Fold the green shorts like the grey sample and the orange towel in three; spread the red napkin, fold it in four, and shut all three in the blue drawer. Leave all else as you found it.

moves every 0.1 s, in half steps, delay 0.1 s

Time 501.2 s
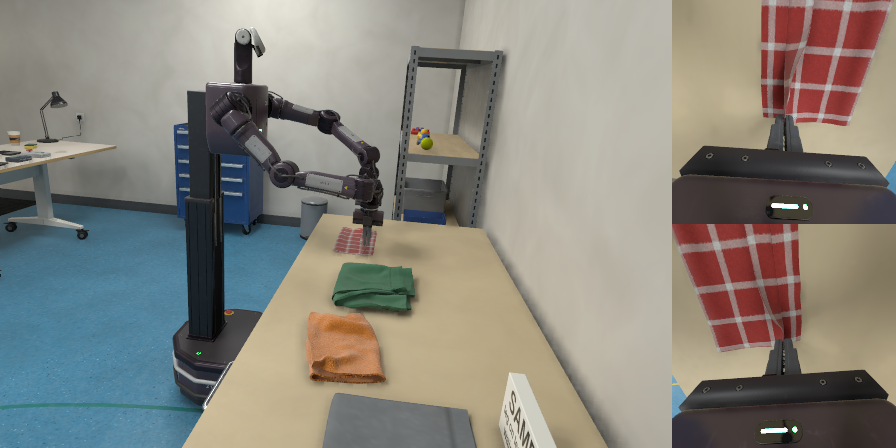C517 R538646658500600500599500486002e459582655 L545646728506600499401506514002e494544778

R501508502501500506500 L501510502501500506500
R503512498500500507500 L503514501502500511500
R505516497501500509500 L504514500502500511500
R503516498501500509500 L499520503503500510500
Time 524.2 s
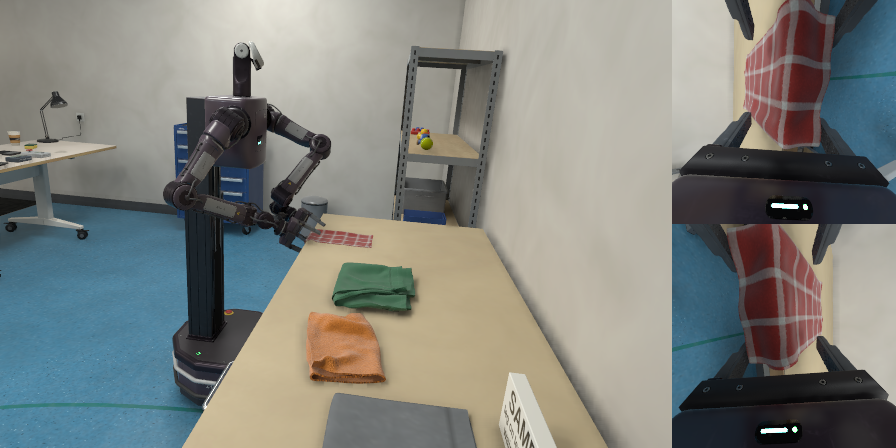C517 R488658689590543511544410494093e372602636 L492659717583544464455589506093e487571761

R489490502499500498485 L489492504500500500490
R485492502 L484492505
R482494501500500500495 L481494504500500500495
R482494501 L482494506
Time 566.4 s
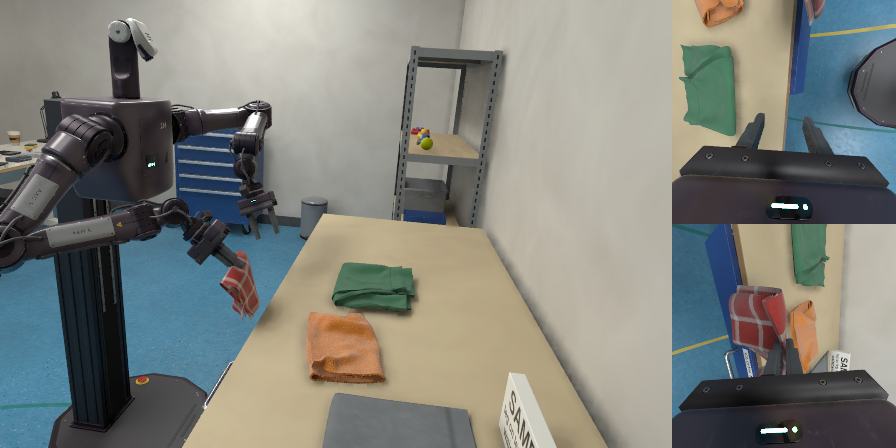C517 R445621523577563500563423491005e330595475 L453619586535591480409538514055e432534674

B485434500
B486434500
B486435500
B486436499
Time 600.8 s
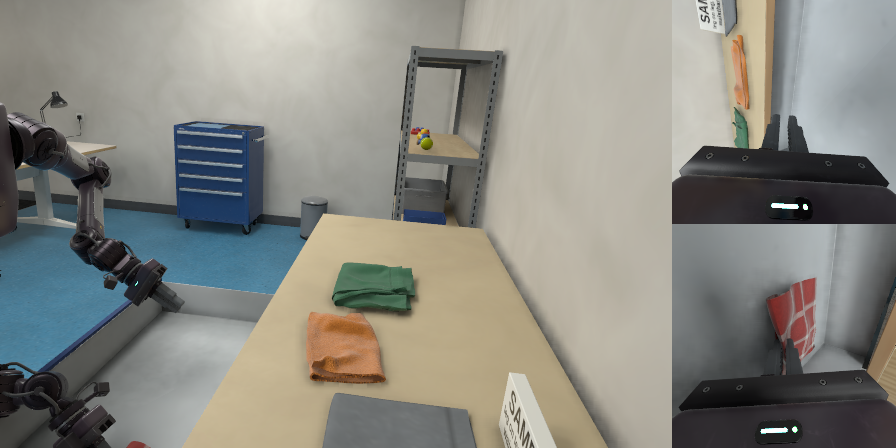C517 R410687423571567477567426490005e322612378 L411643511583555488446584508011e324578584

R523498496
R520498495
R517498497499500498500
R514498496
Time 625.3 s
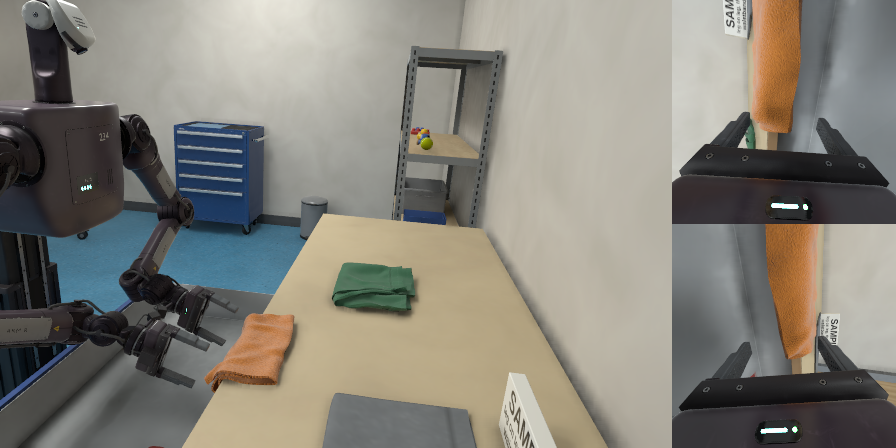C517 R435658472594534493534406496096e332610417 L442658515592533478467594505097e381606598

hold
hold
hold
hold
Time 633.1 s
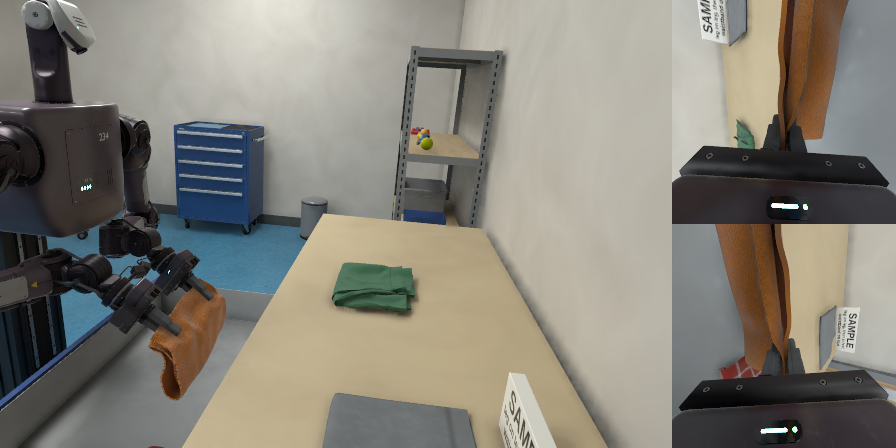C517 R423636466580560496559420490009e327602407 L429636507577560480440580509009e356612590

R471528478501500513500 L471528478501500513500e450506458
R472530477502500515500 L472530477501500513500e452504458
R475530477504500514500 L473530478501500513500e457500458
R476528479503500512500 L476528479503500512500e472500463
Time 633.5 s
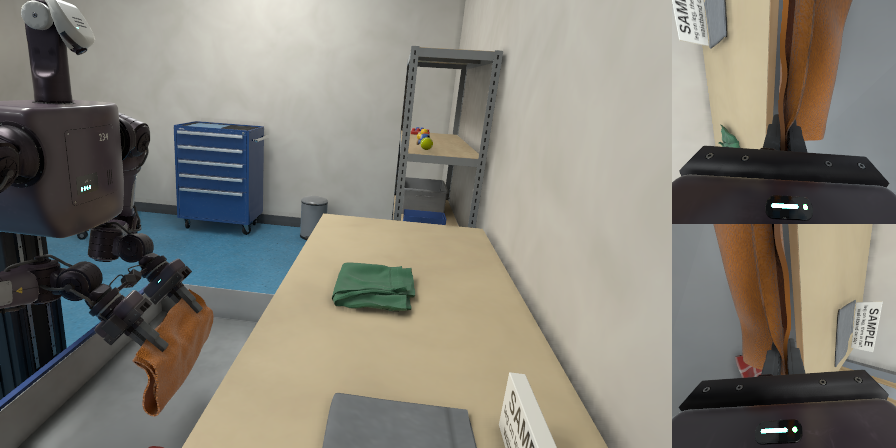C517 R417642460573568497567427489009e326595399 L424642502571568481433573510009e345614581

R477528481501500513500 L477526481501500513500
R478526483502500515500 L478526483502500515500
R479524484502498515500 L479526484502500515500
R479524484504498514500 L481526483502500515500e480500466
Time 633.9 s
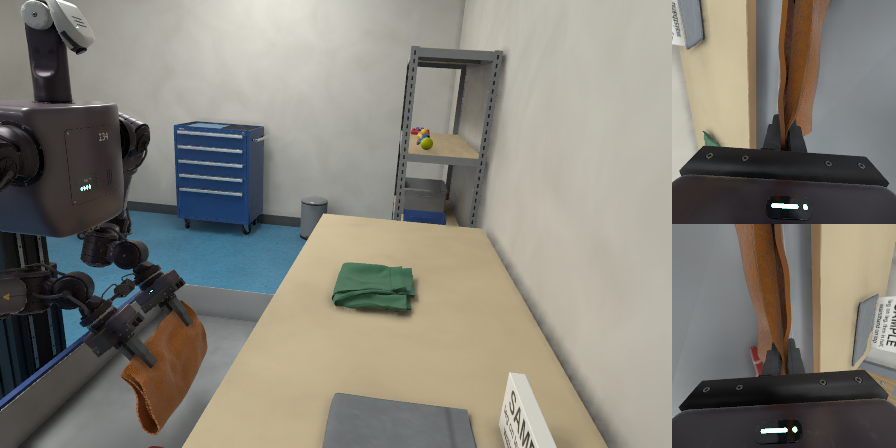C517 R413649456566575498575434488009e326587392 L419649497564575482426566511009e340614574

R480526486504500514500 L481526483502500515500e468496458
R483524487501500513500 L482524485503500512500e477496465
R489514493 L489514493
L496504500499500503500
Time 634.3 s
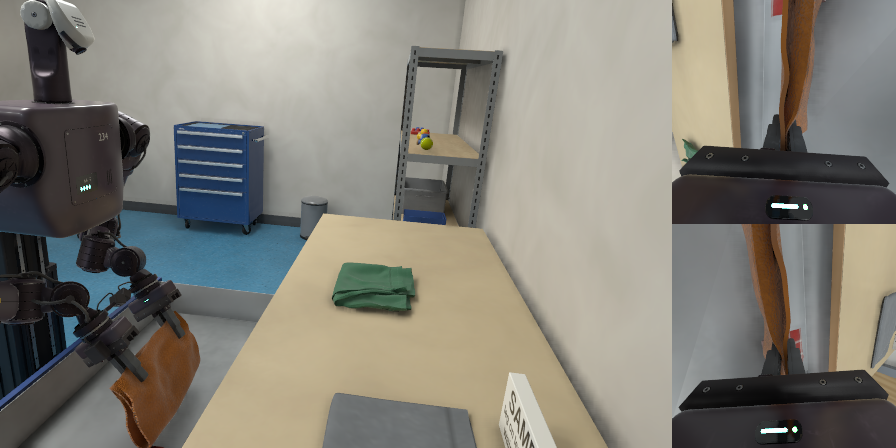C517 R409654452559581499580442488009e328580386 L415654493556581484420558512009e336614566

hold
L499498503
R498498501
hold
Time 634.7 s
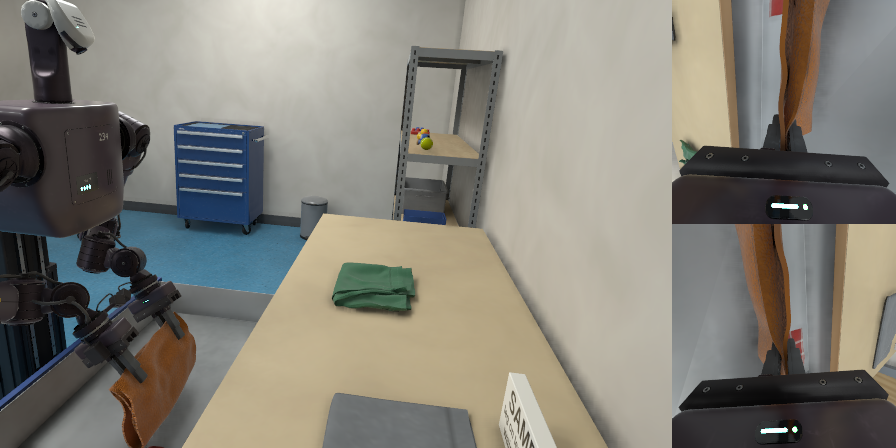C517 R409654452558581499581442488009e328579386 L415654493556581483419558512009e336613566

L499500503
hold
hold
L499498503
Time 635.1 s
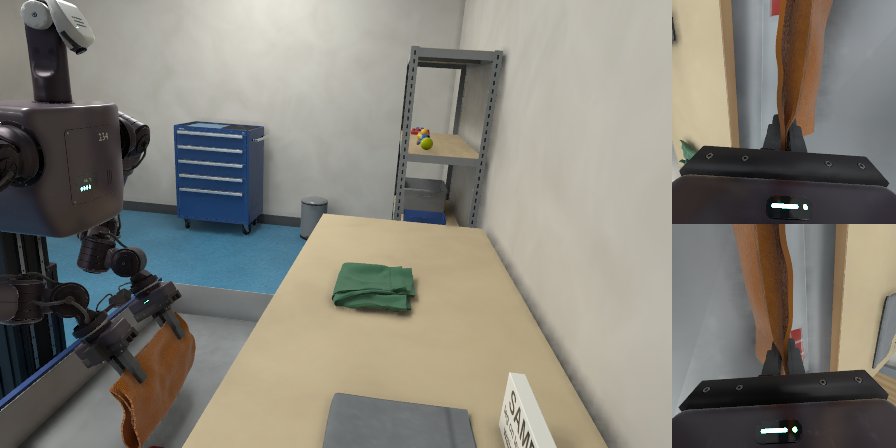C517 R409654452558581500581442488009e328579386 L415654493556581483419558512009e336613566

hold
hold
hold
hold
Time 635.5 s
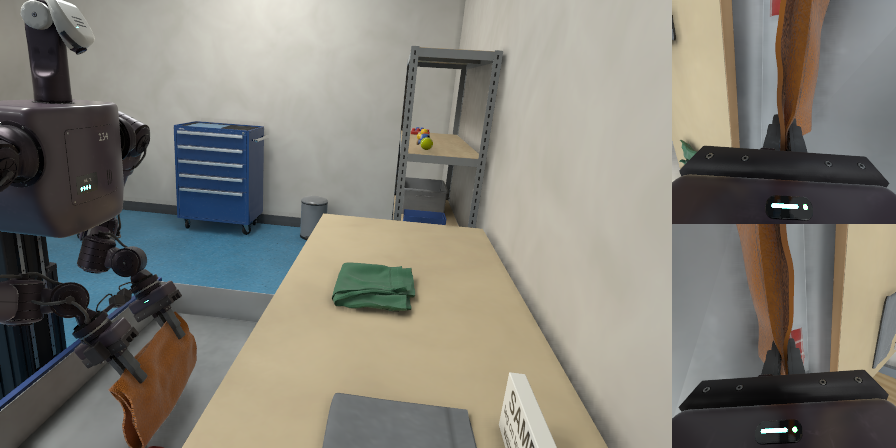C517 R409654452558581500580442488009e328579386 L416654493556581483419558512009e336613566

hold
hold
hold
hold
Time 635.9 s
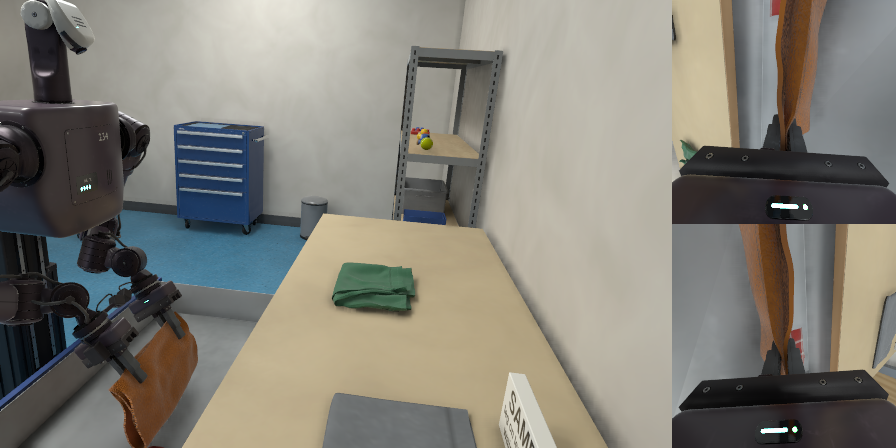C517 R409654452558581500580442488009e328579386 L416654493556581483419558512009e336613566

hold
hold
hold
hold
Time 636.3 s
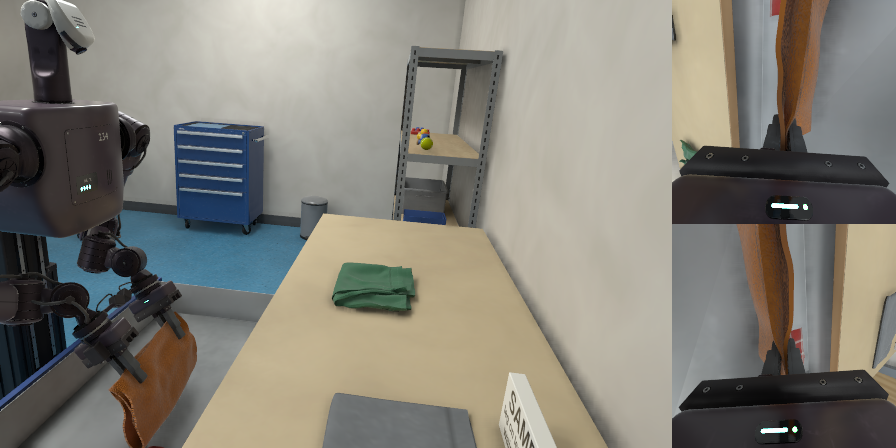C517 R409654452558581500580442488009e328579386 L416654493556581483419558512009e336613566

hold
hold
hold
hold
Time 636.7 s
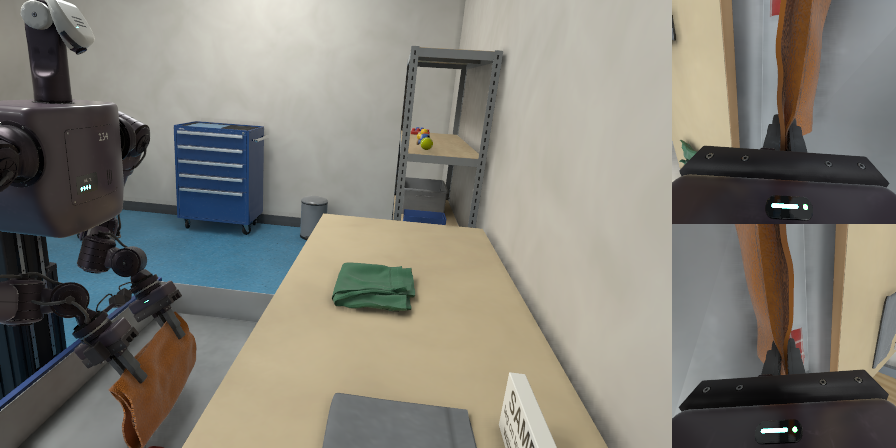C517 R409654452558581500580442488009e328579386 L416654493556581483419558512009e336613566

hold
hold
hold
hold
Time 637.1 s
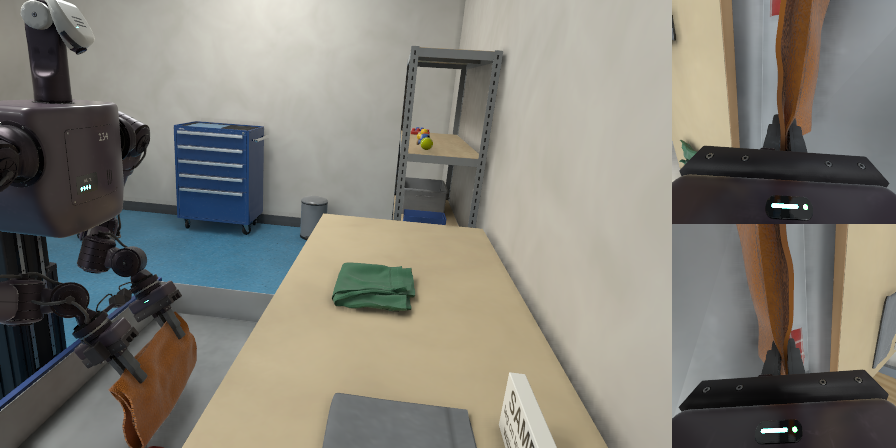C517 R409654452558581500580442488009e328579386 L416654493556581483419558512009e336613566

hold
hold
hold
hold
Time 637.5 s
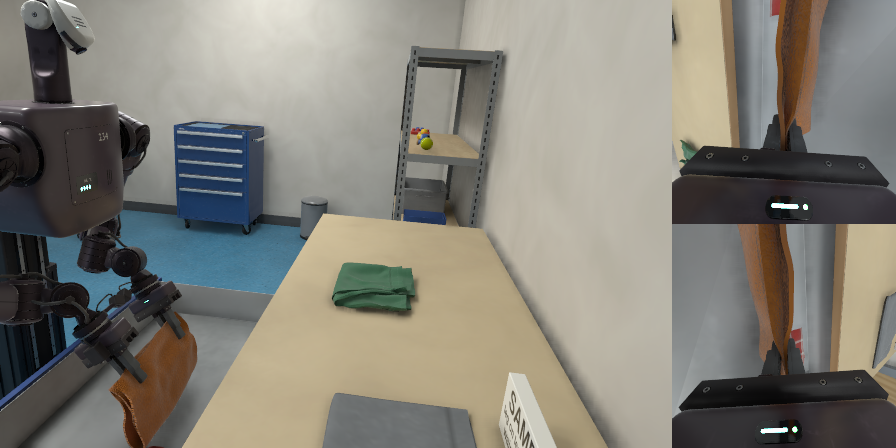C517 R409654452558581500580442488009e328579386 L416654493556581483419558512009e336613566

hold
hold
hold
hold
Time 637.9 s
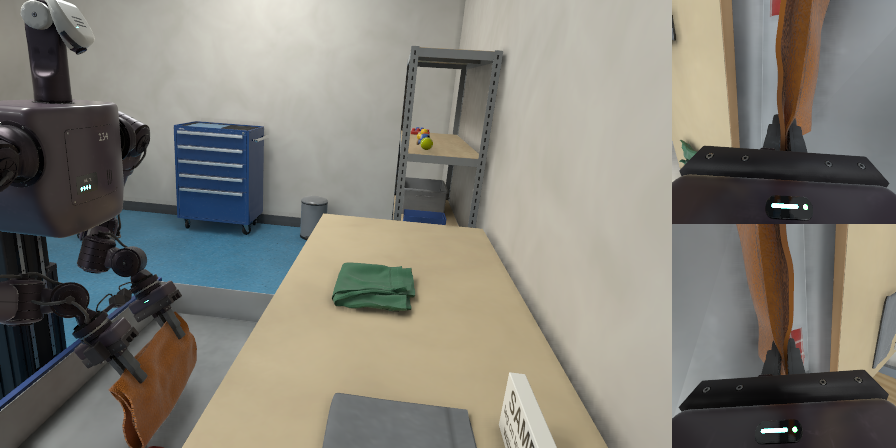C517 R409654452558581500580442488009e328579386 L416654493556581483419558512009e336613566

hold
hold
hold
hold
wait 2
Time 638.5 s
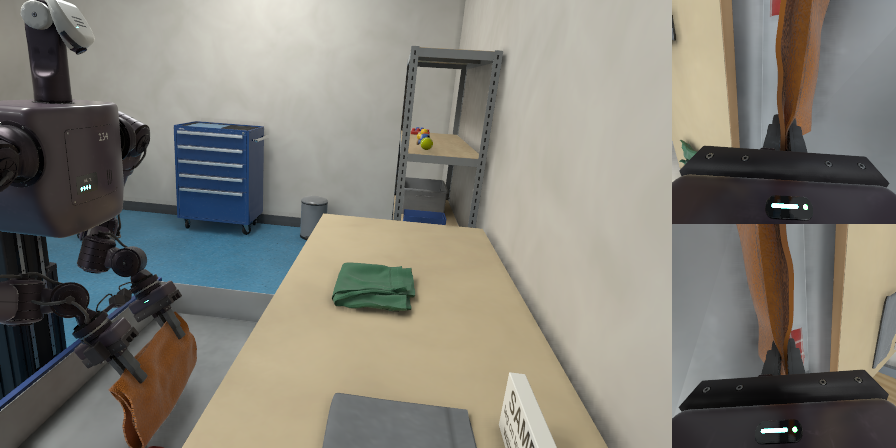C517 R409654452558581500580442488009e328579386 L416654493556581483419558512009e336613566

hold
R497510502501500502500 L497510502501500502500
R495520503500500504500 L494520501
R492520502 L492522502502500503500
R490518503499500503500 L490520503
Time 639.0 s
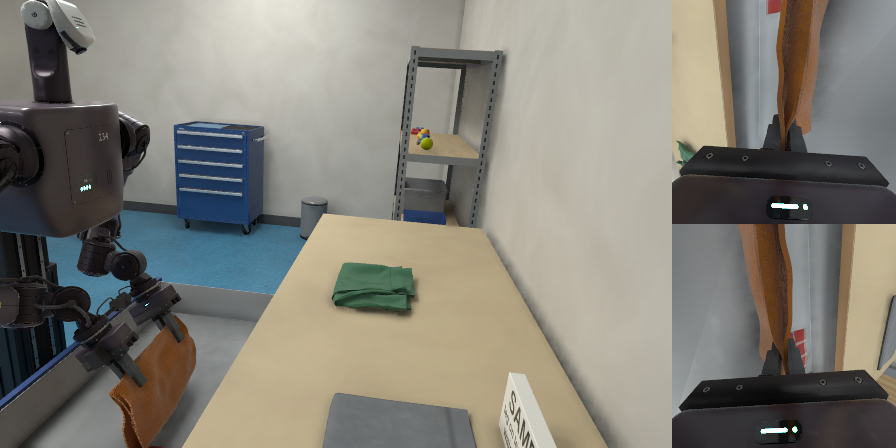C517 R409657452557582500581443488009e328580386 L415657493555582484419557512009e336613567

R488516503 L488516503499500503500
R486514504499500503500 L485514502499500503500
R480512505500500504500 L483514503499500503500
R477512504 L479512503500500504500
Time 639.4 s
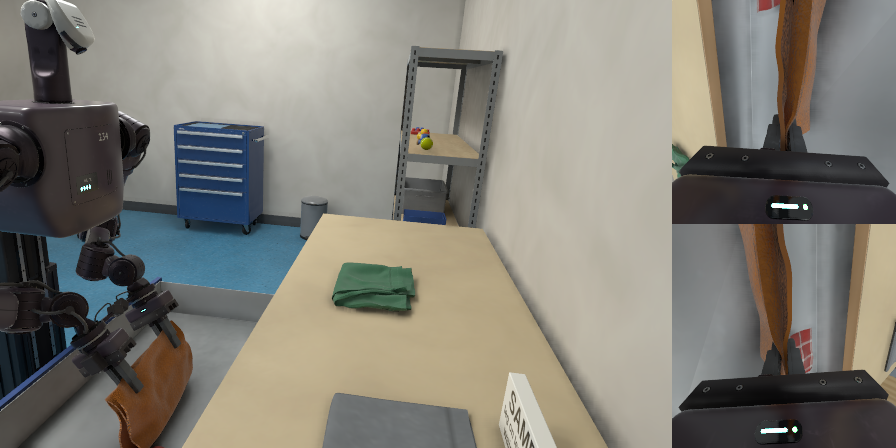C517 R406661452556583499582445488009e327581387 L412661493554583484418556512009e335613568

R477512504501500502500 L477512504
R477514504500500504500 L477514504
R477516504 L478516506500500504500
R478516506500500504500 L478516506
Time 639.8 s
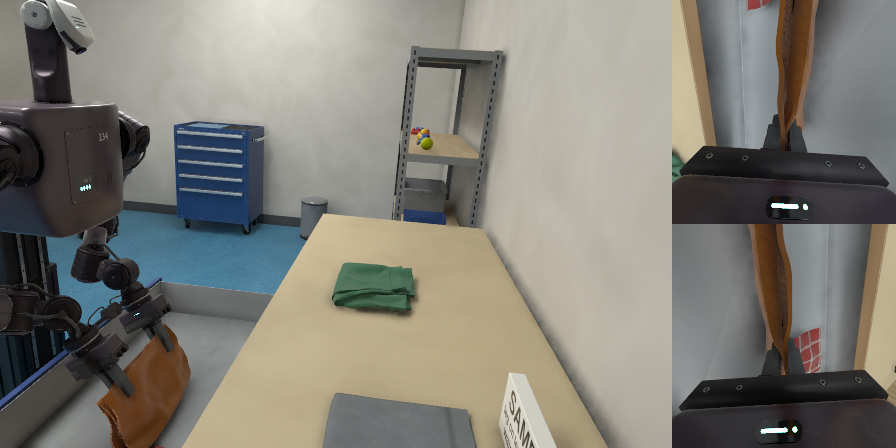C517 R401664452554584500584447488009e326581388 L408664494552584484417554513009e333612569

R478516506 L477518504500500504500
R475518505500500504500 L475520505500500504500
R474520506 L475520505
R476520507500500504500 L477520504500500504500
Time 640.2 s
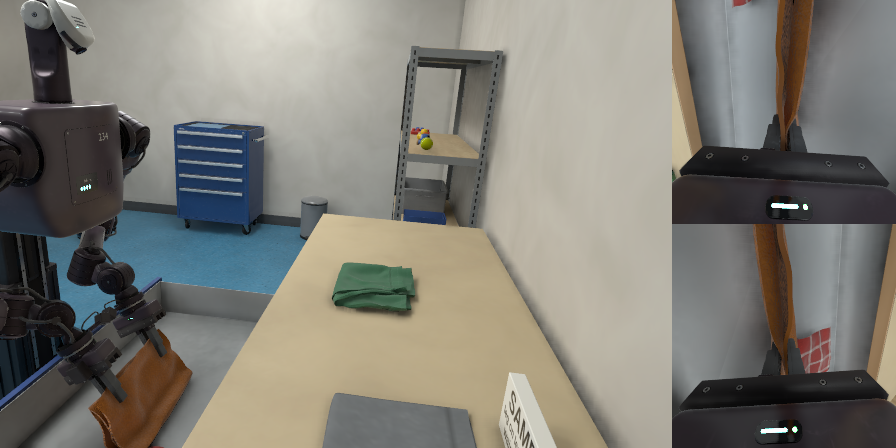C517 R396669453552586500585449487009e324582389 L403669495550585485415552513009e331611571

R478520506 L478520506
R479522503500500504500 L478522506500500504500
R477524504 L478524506500500504500
R478524506500500504500 L480524505500500504500
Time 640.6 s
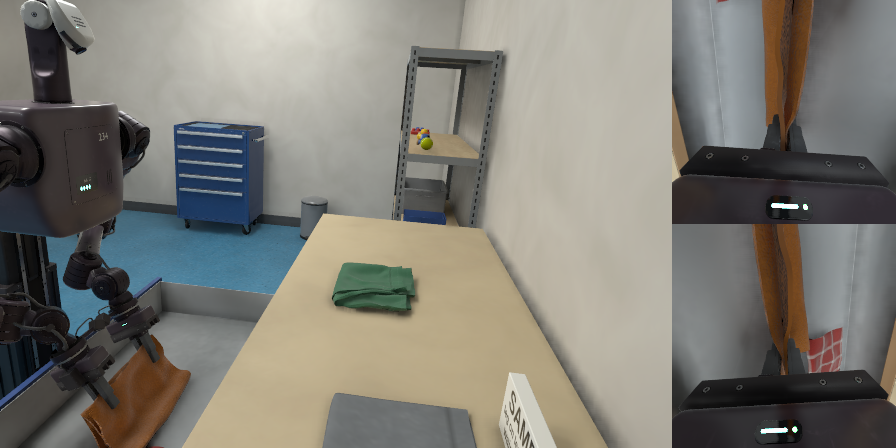C517 R392674454550587500586451487009e323583390 L398674496547587485414549513009e329610573

R480522505500500504500 L481522504500500504500
R483520503500500504500 L483520503500500504500
R484520505 L483520503
R486518504502500503500 L486520504500500504500
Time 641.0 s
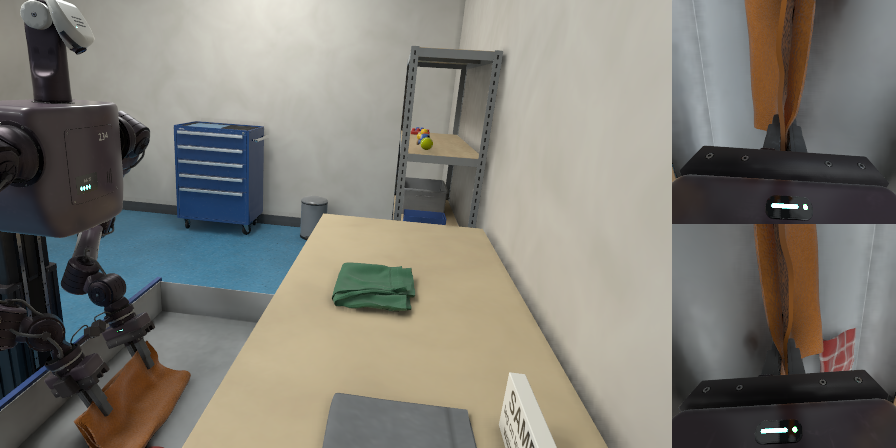C517 R388679455547588501587453487009e322584391 L394679496545588485413547513009e328609574

R488518503 L488518503
R489516502499500503500 L489516502
R489516504500500504500 L490516503501500502500
R490514503 L491516505500500504500
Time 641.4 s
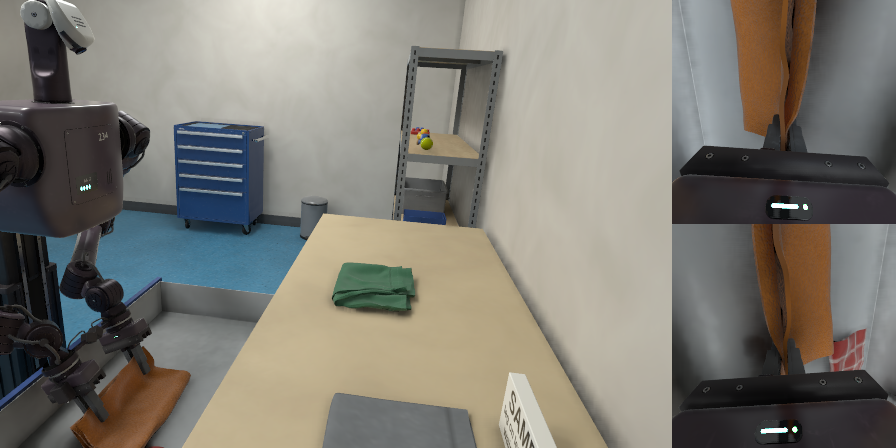C517 R385683455546589501588455487009e321585392 L391683496544589486412546513009e328609574

R497508502
hold
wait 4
R500500504
L498500501
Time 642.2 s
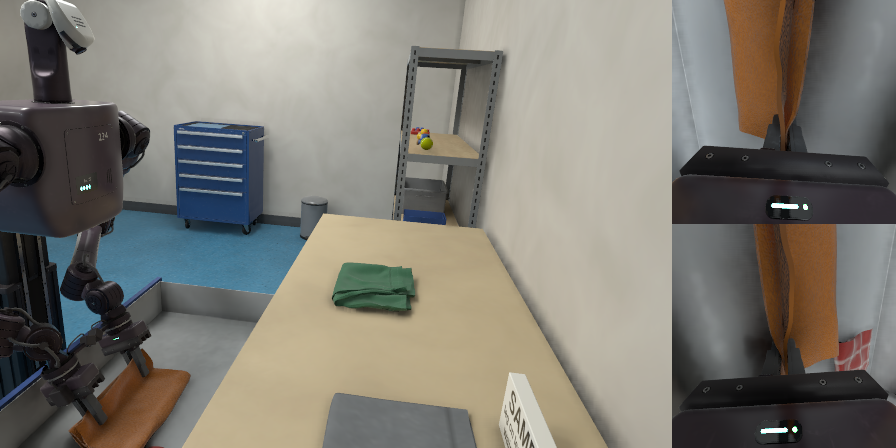C517 R384684455545589502589456486009e321586393 L391684497542589486411544513009e328609574

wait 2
R501498502
R501500502500500500504 L501500502500500500504
R498502501 L499504503
R496504500498500501509 L498506501500500500509
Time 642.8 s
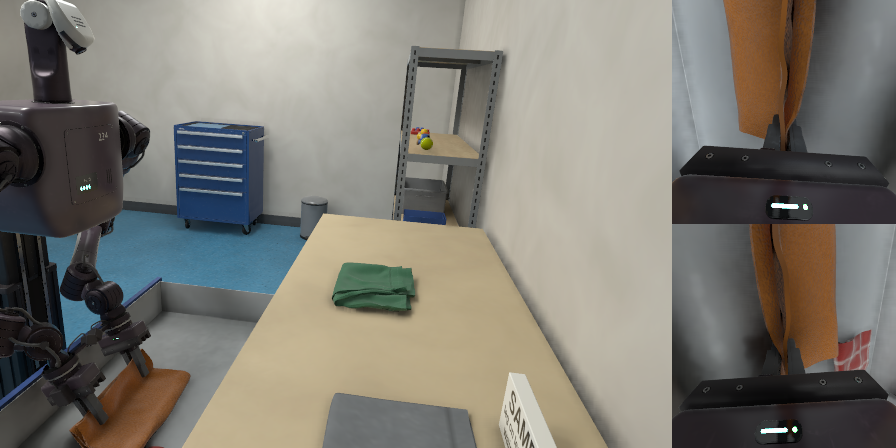C517 R385685455545589502588455486009e321586393 L390684497543589486411544513009e328609574

R496504500 L497504502
R497502502499498503515 L497502502500500500512
R497498502 L497500502
R497496502500500500505 L496496500499500503506
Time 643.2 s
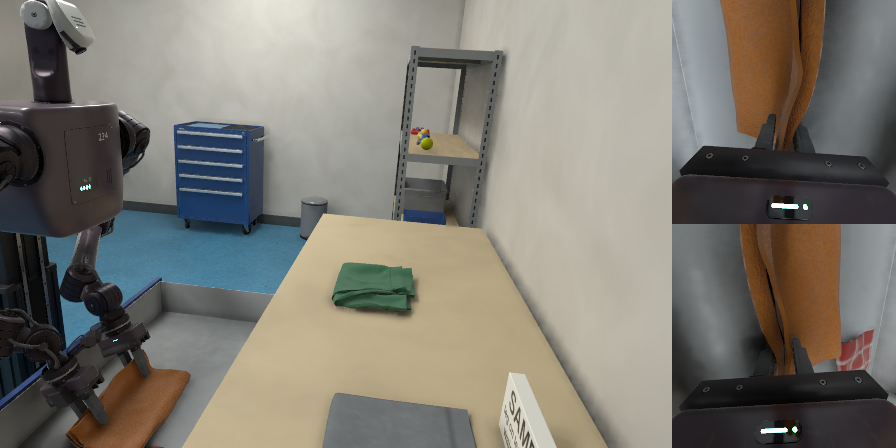C517 R384685455544590501589456487024e321586393 L390686497543589486412545513023e328609574

R495492503 L494492501
R492490502501500502500 L493490504
R488486503500500504500 L489486504501500502500
R486482504500500504500 L486482504500500504500
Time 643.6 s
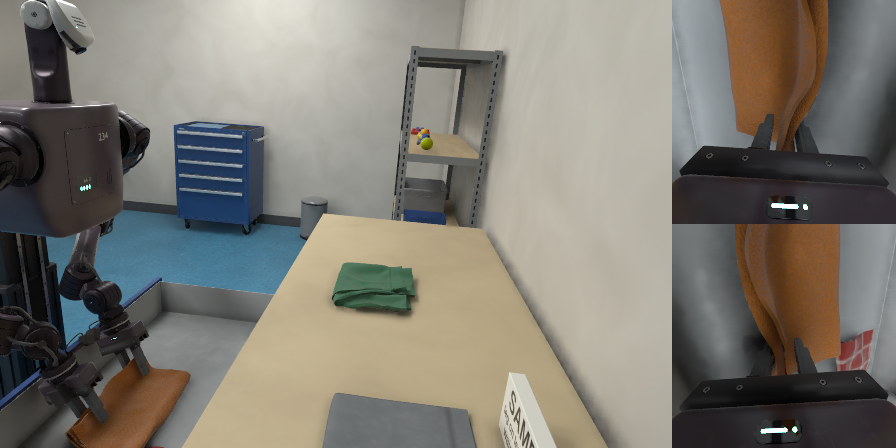C517 R383684455544590502589457487029e321585393 L389684497542590486411544513029e327608574

R484478505500500504500 L483480503500500504500
R481476504500500504503 L481478504501500506503
R479476503500500504500 L480474505501500506500
R480476505501500506505 L480474505500500504504
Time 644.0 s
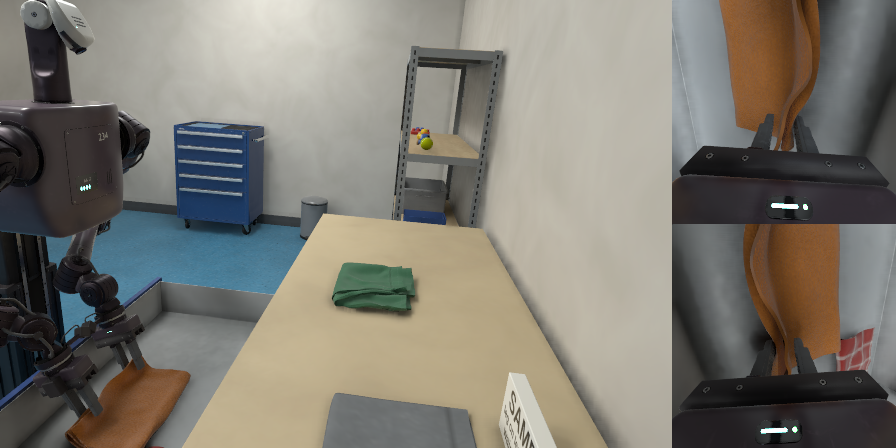C517 R379680456541591502591460487029e320582391 L385680497538591486409540514029e325607575

R482474506501500506500 L481476504500500504500
R486472504 L486474504500500504500
R493470504 L493470504500500500500
R500468504498500497500 L501468506500500496500
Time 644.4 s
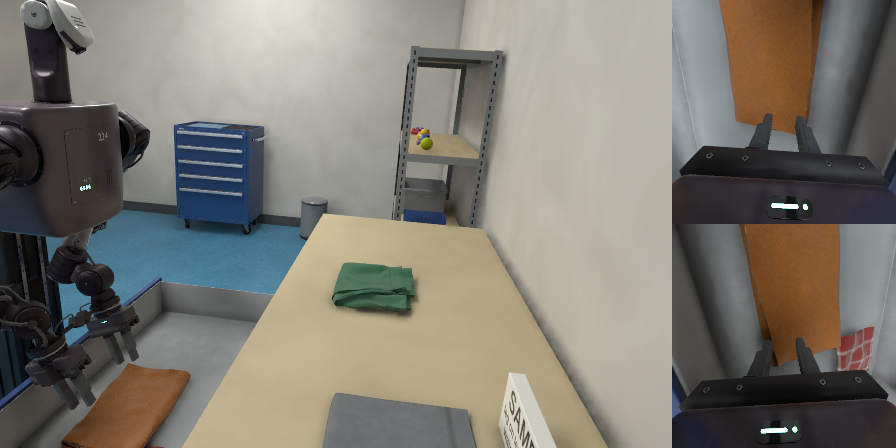C517 R375674456537593503592463486034e320578388 L381674498535593487408537514033e323606575

R504464507498500492500 L506466510500500493500
R507464508498500492500 L506464515499500494500
R510462508499500494500 L509462516499500494500e482486506
R512462509499500494500 L512464516499500494500e470480497
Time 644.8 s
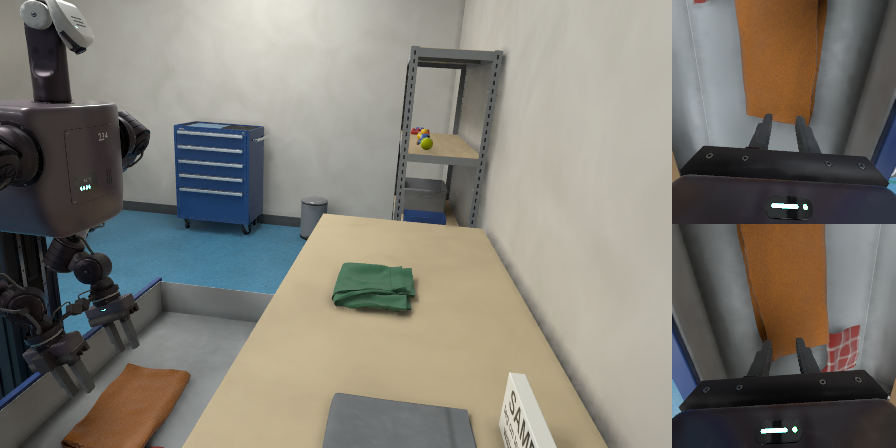C517 R376666457541591502591460487034e319578388 L382666500539591486410540514033e322605576

R508478505 L508478509500498496500
L503492505
R501498502
hold
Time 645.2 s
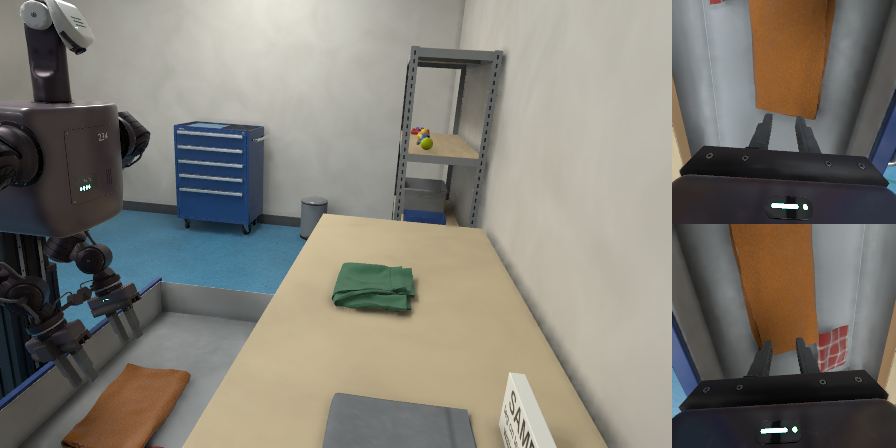C517 R377661458543590501589457487034e319578389 L384661502542590486411543513033e318602576

L501500502
hold
L501500502
hold
L501500502
hold
L501500502
hold
R516492507500500496496 L517492513500500496497
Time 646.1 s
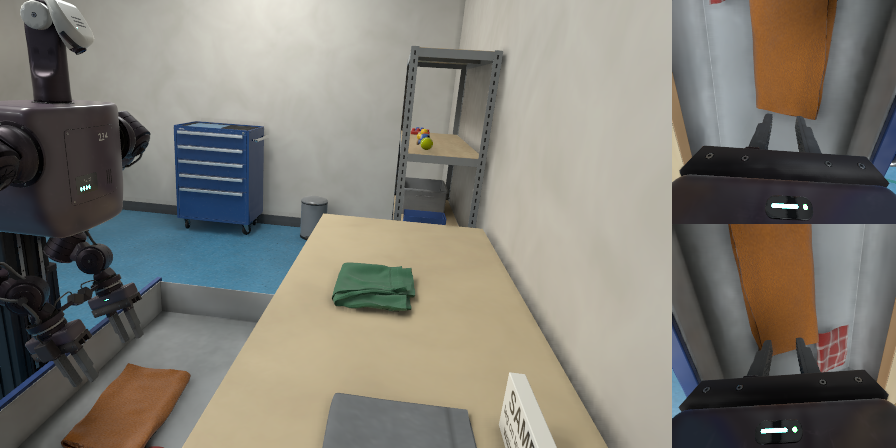C517 R377661458543590501589457487034e318578389 L384661502542590486411543513033e318602576

R541480515500500488500 L546478535500500488500e522508533
R560470523499500482492 L564470550502498483500e537512548
R565468524499500482500 L568470553501498481500e539508547
R564470525499500482489 L566470549502498483492e522500538
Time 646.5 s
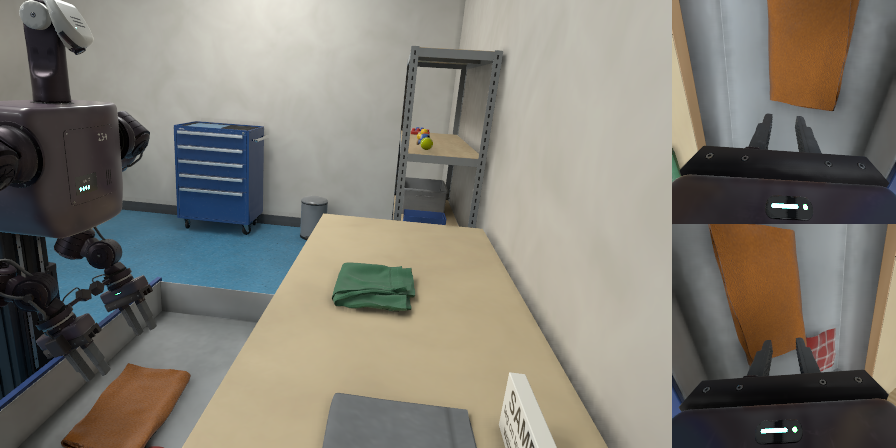C517 R385657461551586501586450487034e318583392 L393657508549586487414550513030e323604582

R564472525499500482500 L566470545502498483500
R558474528498498485497 L561472541500498484500
R557474529497498488500 L558476540499498487500
R554476533499500491500 L556478539499500491496
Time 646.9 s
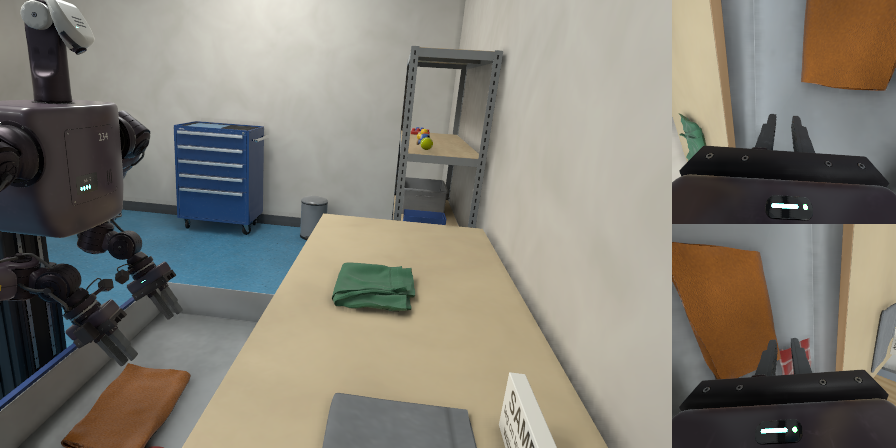C517 R399651467561579501579440488020e318594401 L407651518559580488421561512022e328604590

R554478536500500493500e524550553 L555478538500500493500
R553478539499500491496e527550558 L554478536499500491500
R552478537498500492500e529548564 L553478534498500492500
R551478540498500492500e531544565 L550480533498500492495
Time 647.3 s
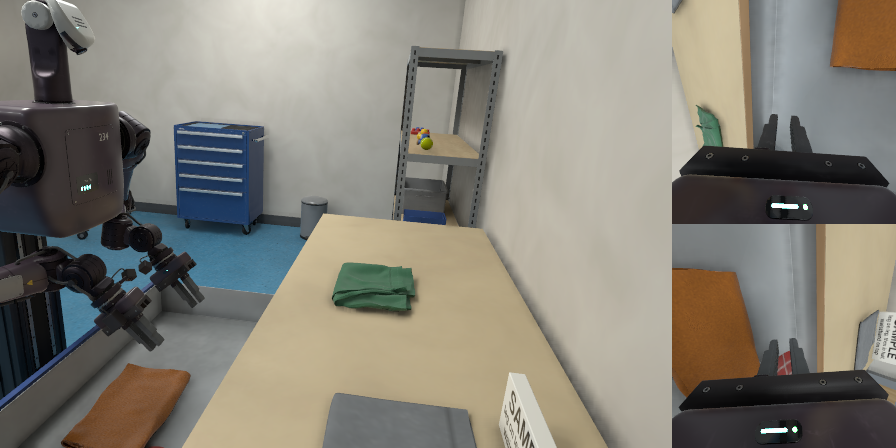C517 R412646474566575500575434489016e323605413 L420646526565575488426566512018e335602599

R552480541499500491500e530536566 L550480531499500491500
R555480538499500491496e524530569 L552480530499500491500
R556480537499500491500e531526565 L553480527498500492500
R557482538501500495497e542522556 L555482526500500496496
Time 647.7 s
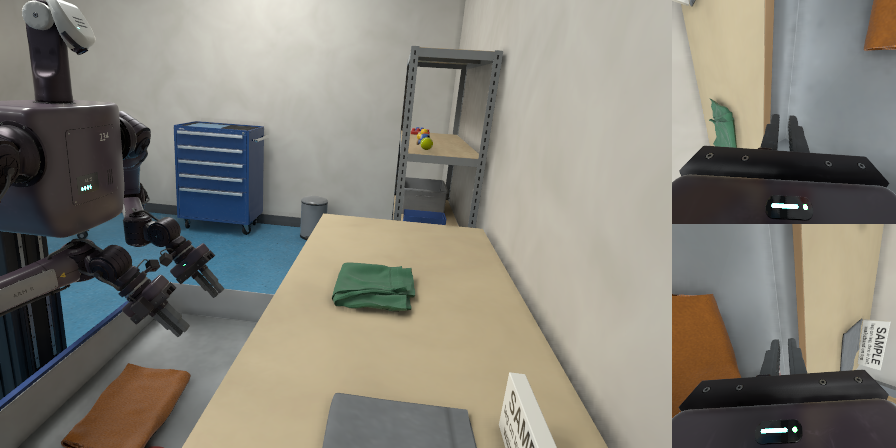C517 R424642483570571499571430490012e329613428 L432642534569571487430570511013e342599608

R559482537 L558482524
R559482537503496501500 L559482521500500500500
R562482538 L560484518
R563482537504496500493 L561484517498500501492
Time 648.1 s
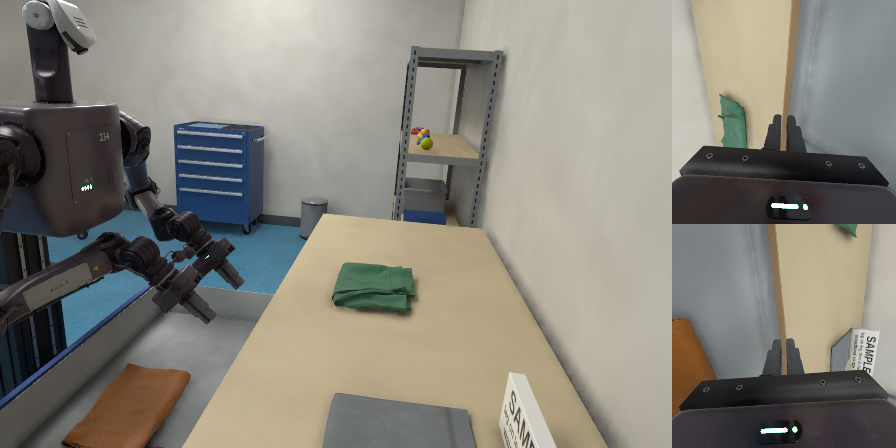C517 R438638492572570501569429490007e340618440 L445638539570570487431571510008e348596613

R564484539505496501500 L561484517499500503500
R548488527 L546486510
R520492511 L518494503
R503496501 L499498498
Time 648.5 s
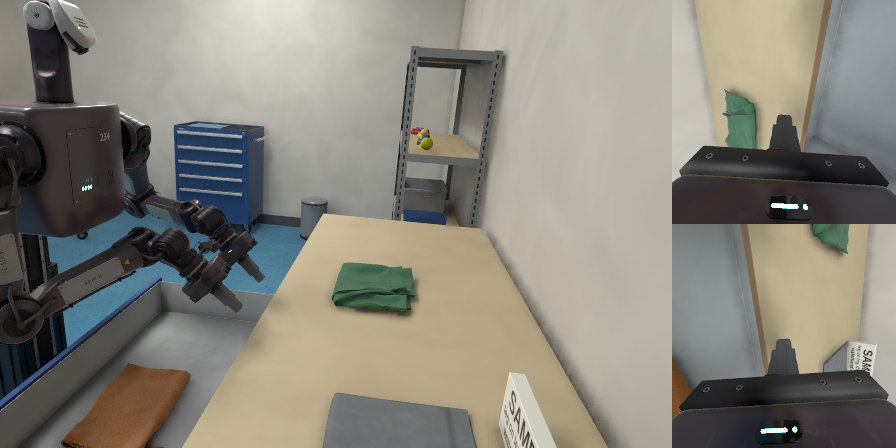C517 R452635500571570504570430490000e351618449 L458635543570571487430571510000e350602606

hold
hold
hold
hold
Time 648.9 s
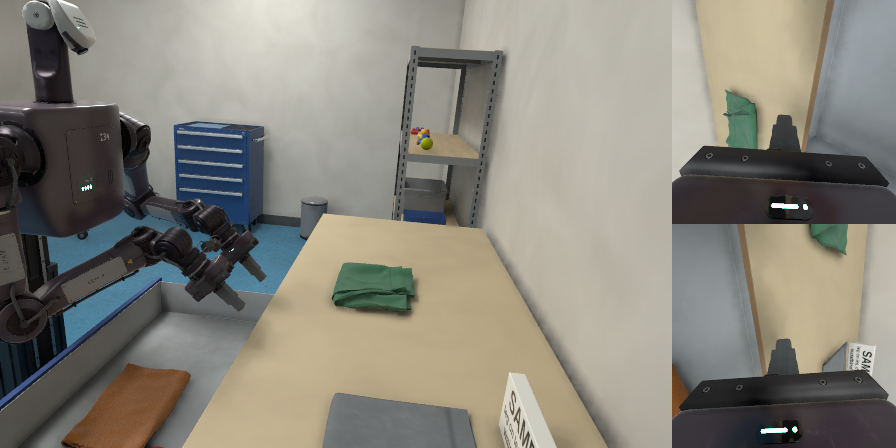C517 R452635500571570504570430490000e351618449 L458635543570571487430571510000e349602606

R495500496 L497498495
hold
hold
R499498498
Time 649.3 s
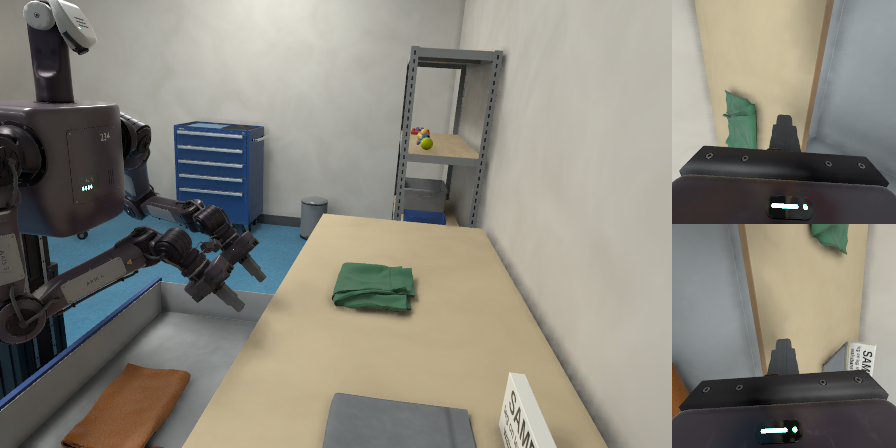C517 R452635500571570504570430490000e351618449 L458635543569571487430571510000e350602606

hold
hold
B501505500
B502515500
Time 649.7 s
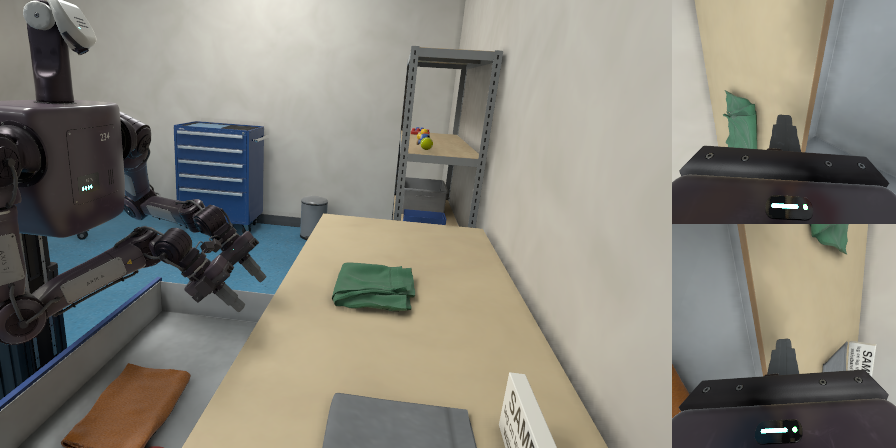C517 R452635500571570504570430490000e351618449 L458635543569571487430571510000e350602606

L498500501 B503526500
B505535500
B506543500
B507550500
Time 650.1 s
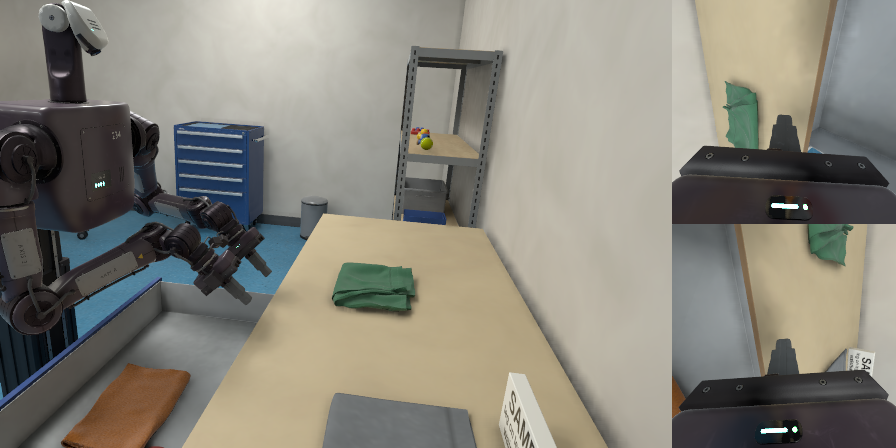C517 R455635512571570504570430489000e354618459 L462635555570571487430571510000e353602616

B507554500
B508556500
B508556500
B508555500
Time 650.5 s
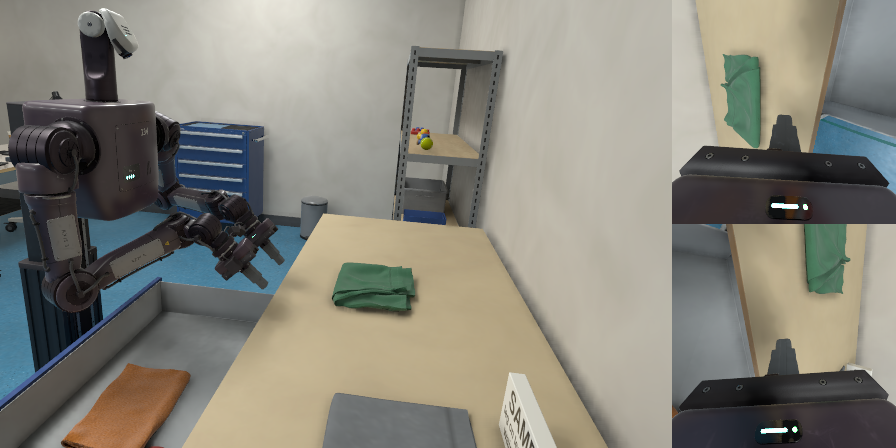C517 R462635536571570504570430490000e360618482 L469635579569571487430571510000e359602639

B507552500
B506547500
B505540500
B505531500
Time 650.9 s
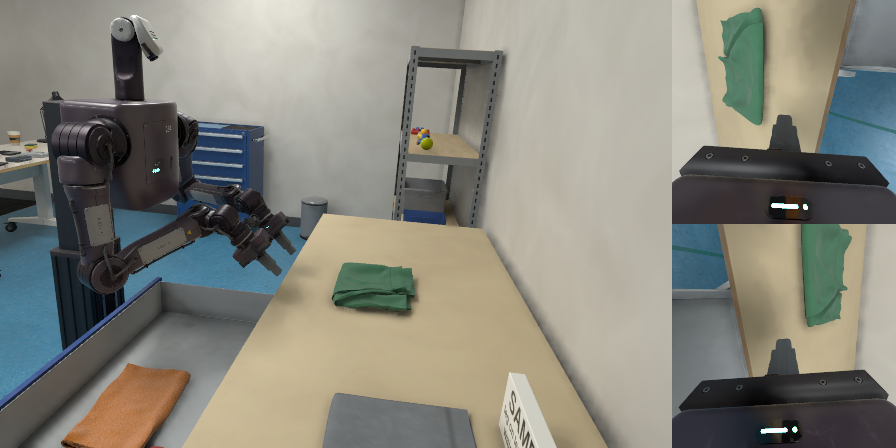C517 R469635558571570504570430490000e367618504 L475635601569571487430571510000e366602662

B503522500
B502512500
hold
hold
